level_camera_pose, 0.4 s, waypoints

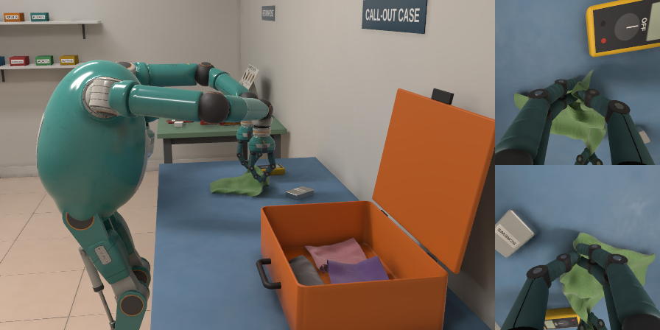R 44 550 1802, 0 100 -1, -99 -1 -14, 0, tips 0 -7 146, 12 6 146, -12 5 147. L 1 550 1975, -1 100 0, 100 1 4, 0, tips 0 8 145, 12 -5 146, -12 -5 147. Base. Camera 1419, 0 27 96, 100 1 0
R511637700500600499401499486000t500500500i500500500m500500500 L500638744499600500600501504000t500500500i500500500m500500500 B500500500

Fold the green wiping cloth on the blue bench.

R506628700500600500401500486000t500522487i500484493m500482491 L497629747t500479488i500517492m500518491
